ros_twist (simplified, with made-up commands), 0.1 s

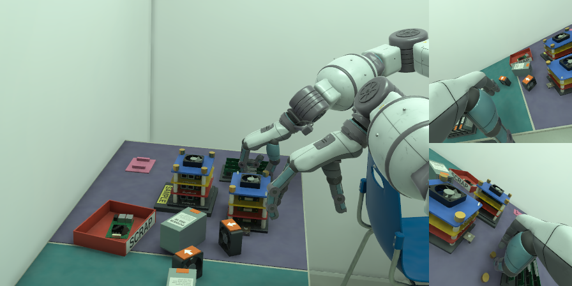R 639 -489 42, 5 -1 -100, 96 -27 5, 12, tips 21 35 153, 23 81 155, 9 54 93. L 641 -50 179, 0 0 -100, -100 0 0, 119, tips 22 14 152, 30 -130 154, 6 -130 154. Camera 1000 915 695, -15 -92 -36, -99 15 5

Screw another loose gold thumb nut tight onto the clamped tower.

right_twist: {linear: {x: 0.007, y: 0.022, z: -0.030}, angular: {x: 0.00, y: 0.00, z: 0.00}}
right_gripper: {position: 0.012}
right_thumb: {thumb_x: 0.000, thumb_y: 0.000, thumb_z: 0.000}
right_index: {index_x: 0.000, index_y: 0.000, index_z: 0.000}
right_middle: {middle_x: 0.000, middle_y: 0.000, middle_z: 0.000}
left_twist: {linear: {x: 0.000, y: 0.000, z: 0.000}, angular: {x: 0.00, y: 0.00, z: 0.00}}
left_gripper: {position: 0.119}
left_thumb: {thumb_x: 0.000, thumb_y: 0.000, thumb_z: 0.000}
left_index: {index_x: 0.000, index_y: 0.000, index_z: 0.000}
left_middle: {middle_x: 0.000, middle_y: 0.000, middle_z: 0.000}
